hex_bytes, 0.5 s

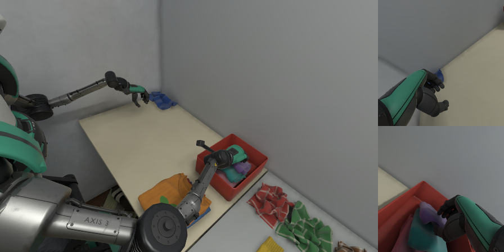R 246 616 529, 29 93 24, 70 -38 61, 27, tips 15 26 124, 21 68 125, 4 68 125, -12 68 122, -28 70 109. L -221 569 872, 13 98 12, -74 17 -65, 31, tips 15 -24 124, 21 -70 125, 4 -70 125, -12 -71 122, -28 -72 109. Base. Camera 707, 5 63 77, 100 -8 0

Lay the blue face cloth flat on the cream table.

80281F6619417F5800AD08027E780080080F8008008008008008008007FF80F800800800800800800800ADC800800800800800800800800800800800800800800800800800800
